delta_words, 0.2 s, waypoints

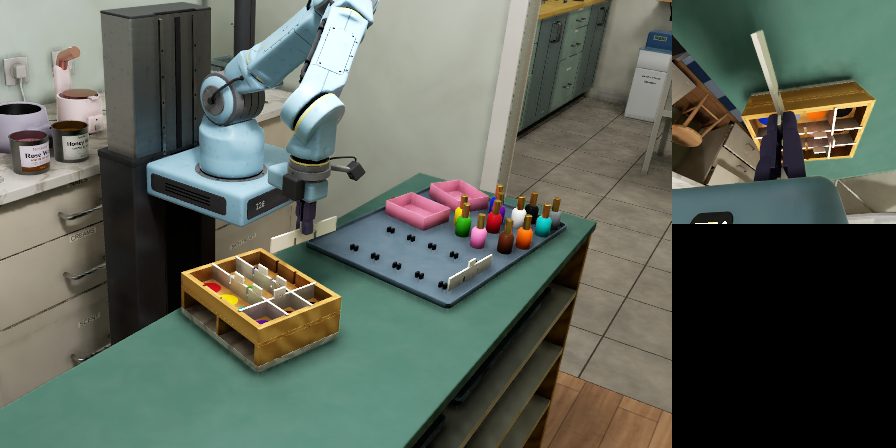R -14 504 1106, 0 100 1, 72 1 -70, 3. Base. Camera 1524, 3 41 91, 100 -7 0

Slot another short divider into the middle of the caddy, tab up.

R left 51 up 15 near 77 cw 3 close 3 B500500500
